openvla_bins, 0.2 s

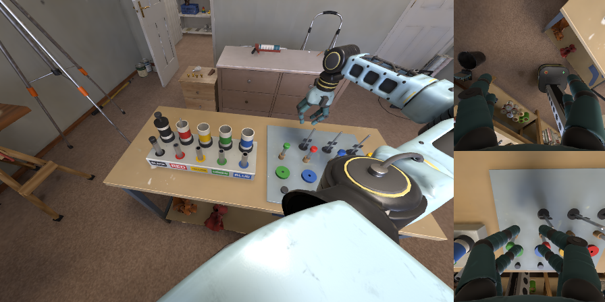R 328 -132 614, -1 61 79, 99 14 -9, 28, tips 18 -22 131, 19 22 131, -19 22 131, -19 -22 131. L -520 138 229, 0 62 79, 81 -46 36, 112, tips 19 66 131, 19 -66 131, -19 -66 131, -19 66 131. Base. Head -35 52. Camera 589, 0 -62 -79

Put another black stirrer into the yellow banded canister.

148 143 130 128 128 128 63 128 128 128 128 128 128 128 128 128 128 128 128 128 128 128 128 128 128 255 128 128 128 128 128 128 128 128 128 128 128 128 128 128 128 128 128
